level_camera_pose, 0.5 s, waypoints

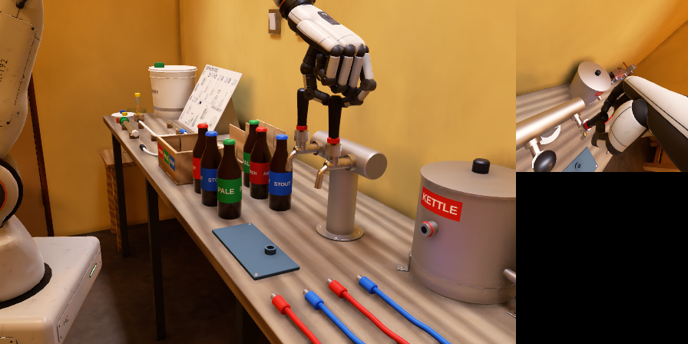R 152 159 890, 1 100 1, 82 0 -58, 10, tips 24 44 154, 25 86 156, 9 64 89, -15 61 79, -31 59 72. Base. Camera 467, 0 31 95, 100 -1 0
R538540472501600501582500442010t500500500i500500500m500500500r500500500l500500500 B500500500

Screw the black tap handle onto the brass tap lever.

R537540473500600500522500403000t501509497i502491496m500499501l501499500
